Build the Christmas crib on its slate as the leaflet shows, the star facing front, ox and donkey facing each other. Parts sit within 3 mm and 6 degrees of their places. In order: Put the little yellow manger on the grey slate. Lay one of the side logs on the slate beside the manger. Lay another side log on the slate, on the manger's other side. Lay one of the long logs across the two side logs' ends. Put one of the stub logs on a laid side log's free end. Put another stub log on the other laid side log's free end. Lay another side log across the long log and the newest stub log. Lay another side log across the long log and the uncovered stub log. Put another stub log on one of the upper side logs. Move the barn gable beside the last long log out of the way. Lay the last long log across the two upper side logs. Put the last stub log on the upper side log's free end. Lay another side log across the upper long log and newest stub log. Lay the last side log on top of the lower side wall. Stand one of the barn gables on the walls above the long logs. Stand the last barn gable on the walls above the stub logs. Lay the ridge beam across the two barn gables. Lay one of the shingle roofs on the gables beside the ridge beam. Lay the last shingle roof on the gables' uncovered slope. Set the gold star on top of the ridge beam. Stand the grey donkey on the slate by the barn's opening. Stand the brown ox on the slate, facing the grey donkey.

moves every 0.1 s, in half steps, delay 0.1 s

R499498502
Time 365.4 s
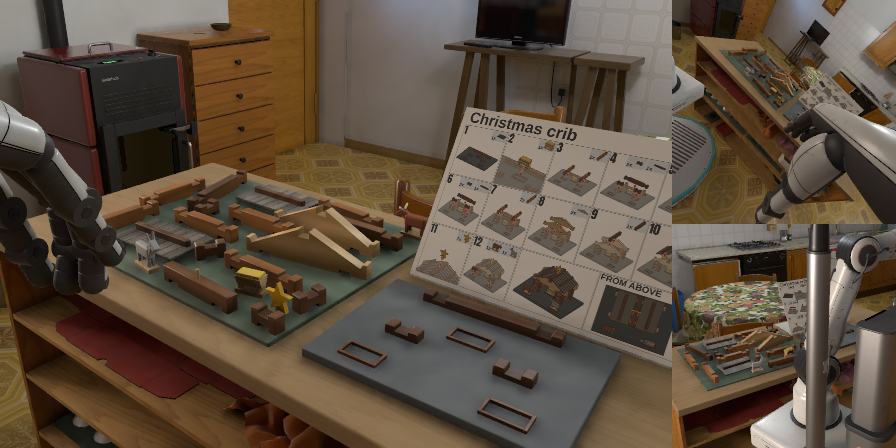C522 R440549335500600501540500592136t521485675i530648677m506649678r482650673l460647646e366477382

hold
Ri501500500m501500500r500485502l500497502
Ri503500500m502500500r501441491l502469509
Rm503500500r502418458l509424494
Ri502501500r503434425l510416453
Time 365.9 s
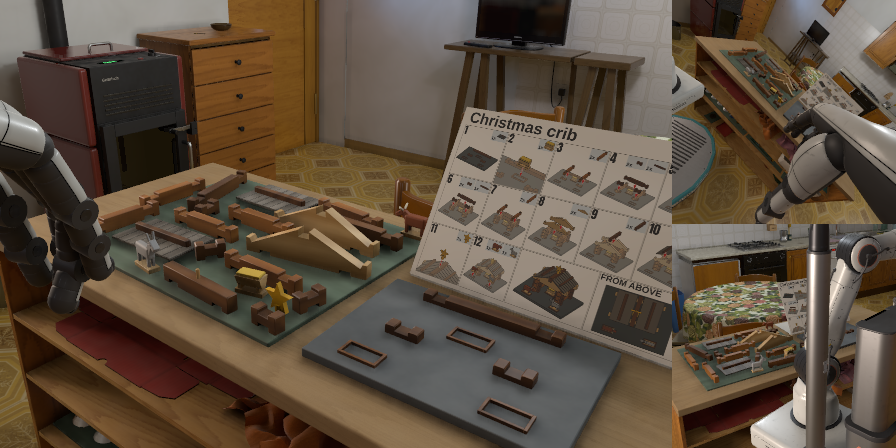C522 R440549335500600501540500592136t521485675i532648677m507649678r483603668l462622654e366477381

Rr502473443l505453435
Rr501495474l502490452
R498500504r501500496l500501485
Ri500499500r501500493l501500494
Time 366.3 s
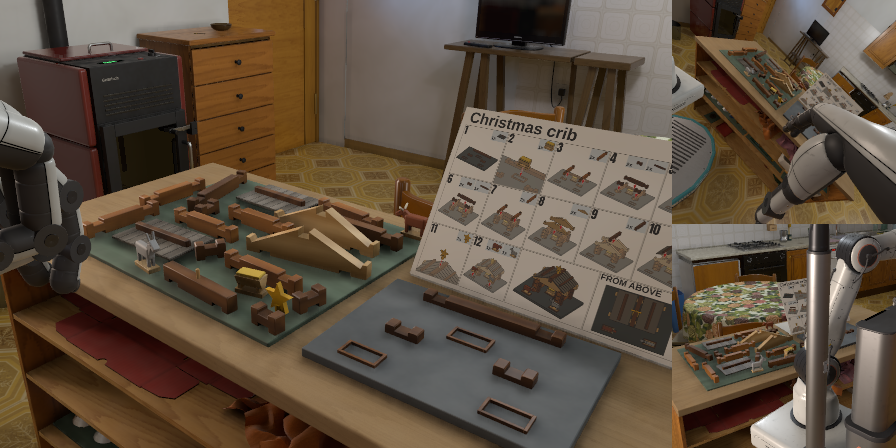C522 R440549335500600501540500592136t521484675i533648677m509649678r485556600l470555588e366477381

R501494509500502500500t500506502i500494501m500494500r500501494
R501484518500504500500t500511501i501490500m500488500
R506480537500510500500t500511501i501494499m500488500
R510484559499518502500t500511500i501496498m500488500
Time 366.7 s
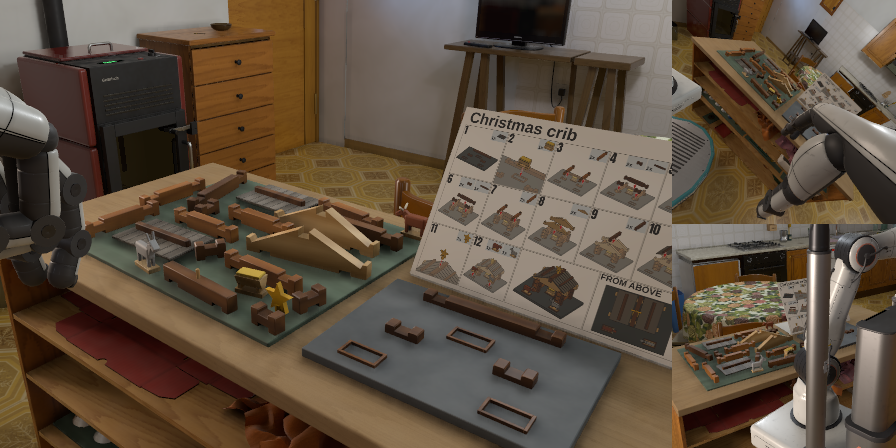C522 R440547337500600501542499591123t522493677i533636680m509640678r486557594l470555585e365477383

R513490575501526503500t500511500i500493499m500488500
R514494584502528501500t500511500i500489500m500488500
R514498589503528499500t500511500i500489500m500488500
R516502590503528499500t500511500i500488500m500488500
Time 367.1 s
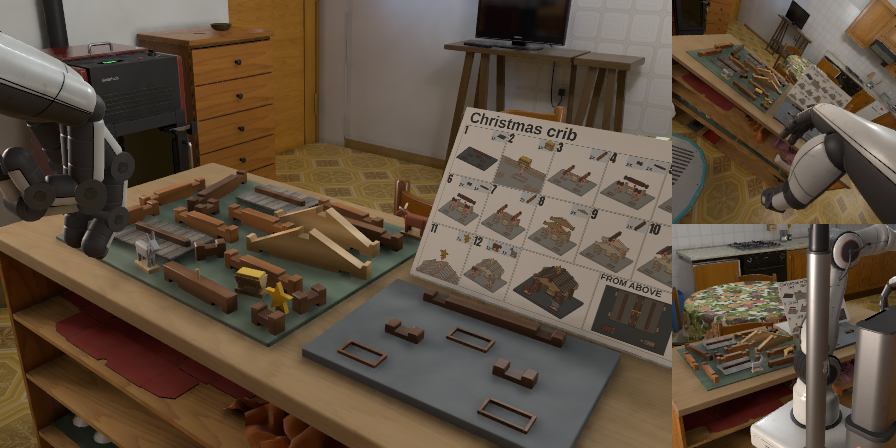C522 R443545353497600501558500581096t522507677i534626678m509624678r486557594l470555585e358473393

R516506590503530499500t500510500i500489500m500488500
R514508589503530499500t500509500i500488500m500488500
R514510589503530499500t500509500i500489500m500495500
R514512589503528499500t500509500i500495500m500495500
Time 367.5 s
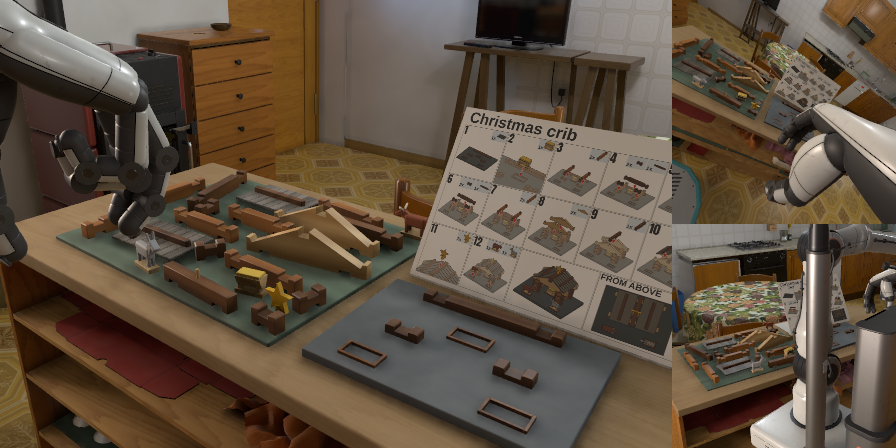C522 R447547372496600503575501566068t522520677i534610678m509608678r486557594l470555585e347472404

R514512589503528497500t500499500m500499500
R515514587503528497500t500502499i500497499m500495499r500500498l500500499
R515516587503530497500t500502500i500498500m500499500r500500499l500500499
R515518587503530497500t500502500i500499500
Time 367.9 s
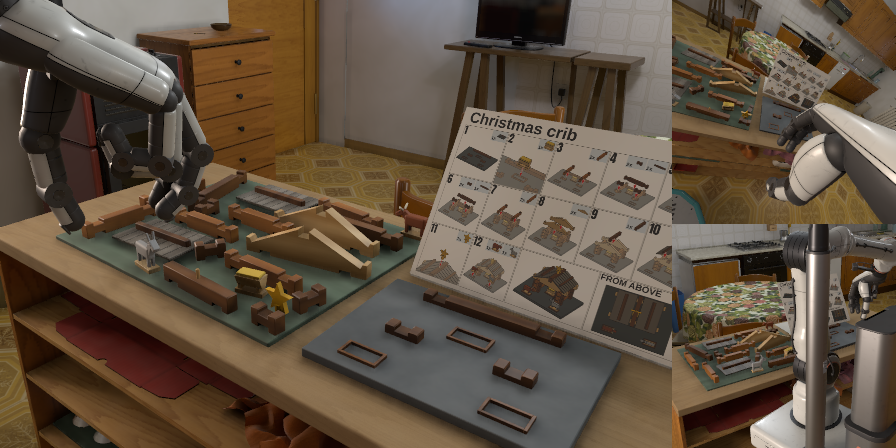C522 R451551390496600505587501549059t522525676i534605678m509604677r486557593l470555584e336473410

R515518587503528497500t500505500i500497500m500498500r500500498l500500499
R516518585505528498500t500501500i500499500m500499500r500500501l500500501
R514520584505528498500t500505500i500498500m500498500r500500499l501500500
R514522584503528497500t499500500i500501500m500502500r500500501l501500501
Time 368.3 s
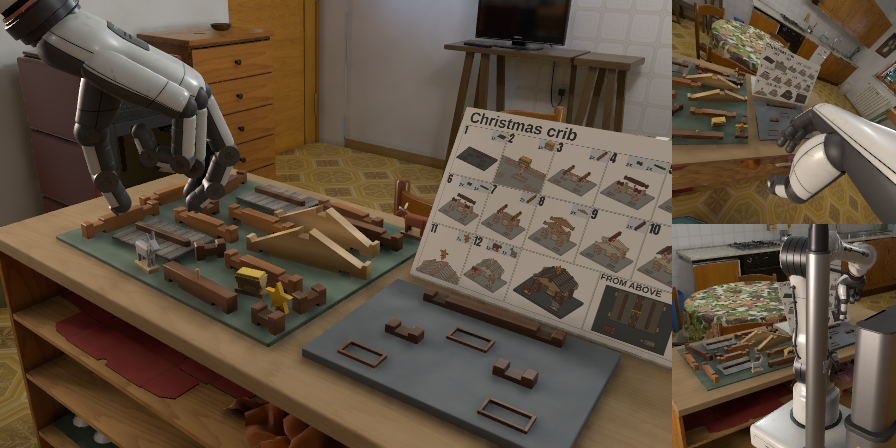C522 R454555408496600508596501528054t522528677i534603678m509603678r486557593l469555584e327474409

R514522584503526497500t500499500
R514522580503524497500
R512526575503524497500
R512526573505524498500
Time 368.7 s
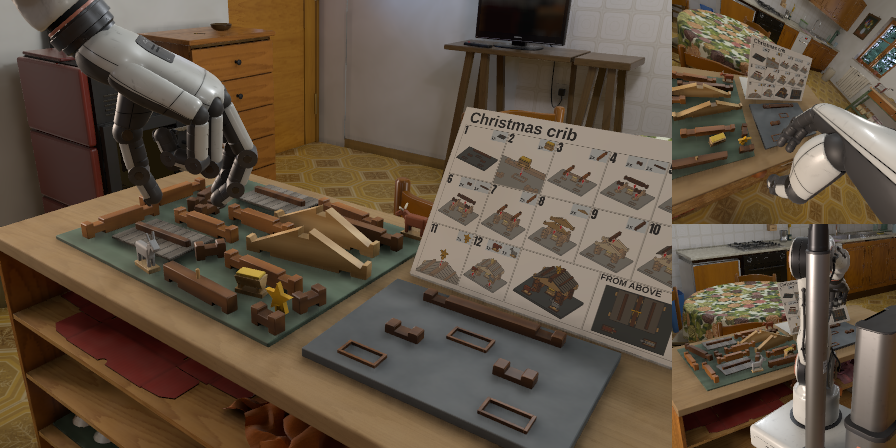C522 R458560425498599510600501509055t521528677i534604678m509605678r486557594l470555584e325475403

R512528573504524500500
R512530573503524499500
R513532575503524497500
R513536575505524498500
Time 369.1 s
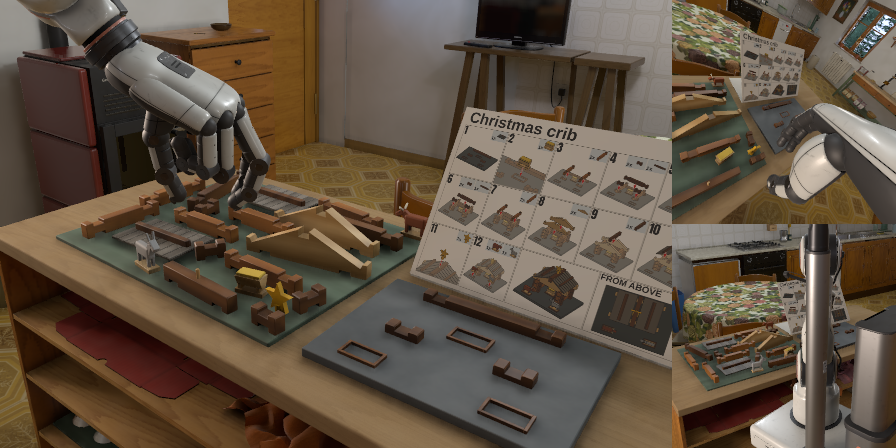C522 R461566441501599512600500491056t522528677i534604678m509605678r486557594l470555584e332473400

R513540577504524500500
R512544575504524500500
R511550572503524499500
R511556566503522499500
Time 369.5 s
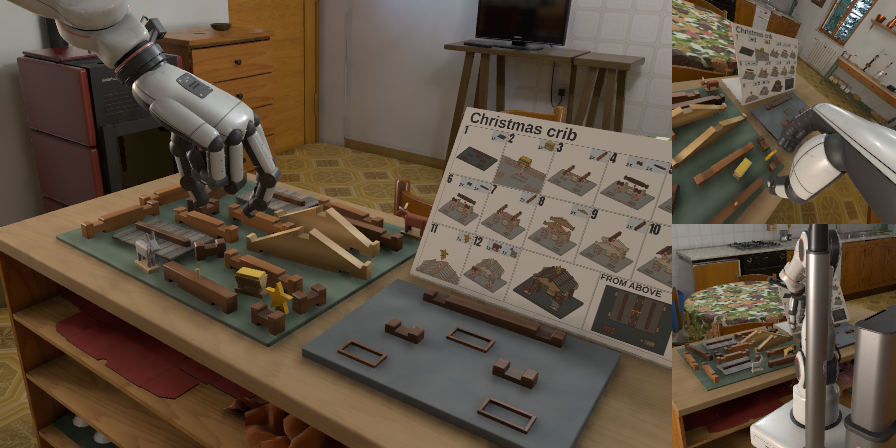C522 R464576457504599513596500472056t522528677i534604678m509605678r486557594l470555584e345472403

R510562559504520500500
R506560542505514498500
R502554525503508499500
R502538512
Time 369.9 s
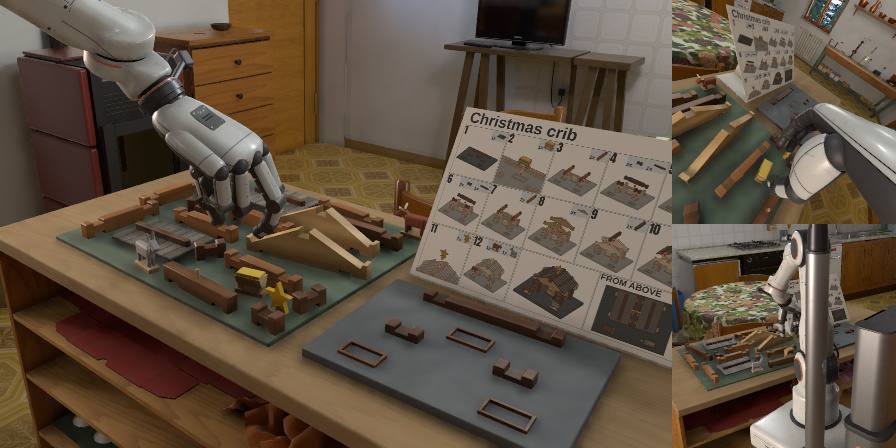C522 R466589468506599514592500460056t522528677i534604678m509605678r486557594l470555584e358473413

R500524504501502498500
R498510499
hold
hold
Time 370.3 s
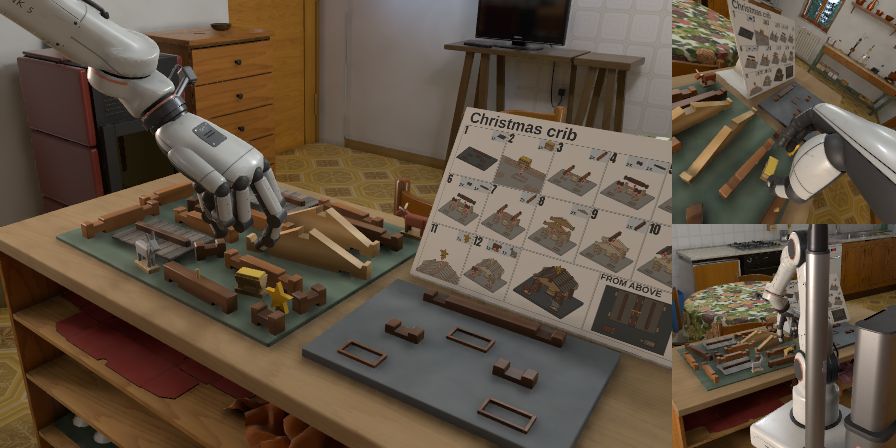C522 R466593469507599514591499459056t522528677i534604678m509605678r486557594l470555584e361474416

hold
hold
R499498497
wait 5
R505504498
R511514496
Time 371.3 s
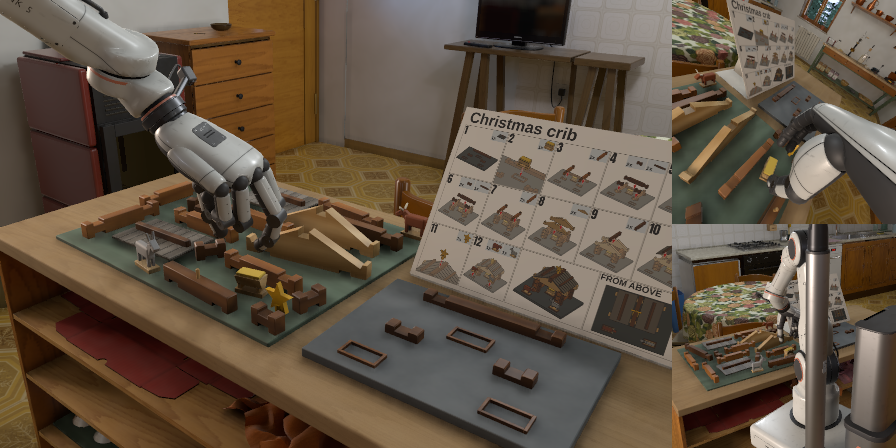C522 R466593469507599514591499459056t522528677i534604678m509605678r486557594l470555584e361474416

R513538495501500503500
R512558498
R507560499
R501550498
